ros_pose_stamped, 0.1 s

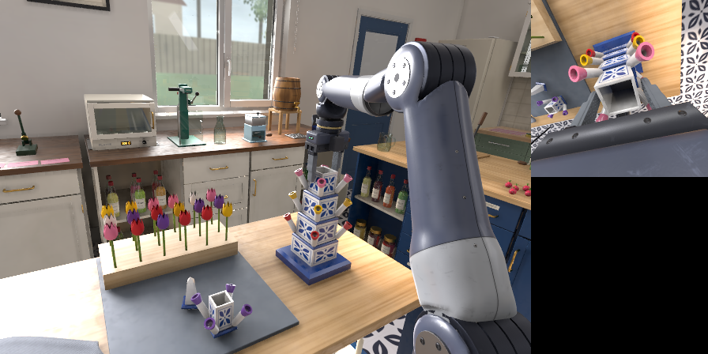R 540 -228 281, 0 0 -100, -8 -100 0, 72. Base. Camera -6 386 553, 75 -57 -34, -59 -80 5
pose: {position: {x: 0.5400, y: -0.2281, z: 0.2806}, orientation: {x: -0.999, y: 0.041, z: 0.001, w: 0.002}}
gripper: {position: 0.0717}
base: {forward: 0.0000, left: 0.0000, turn_left: 0.000}

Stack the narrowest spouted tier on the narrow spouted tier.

pose: {position: {x: 0.5398, y: -0.2278, z: 0.2852}, orientation: {x: -0.999, y: 0.041, z: 0.001, w: 0.002}}
base: {forward: 0.0001, left: 0.0000, turn_left: 0.000}
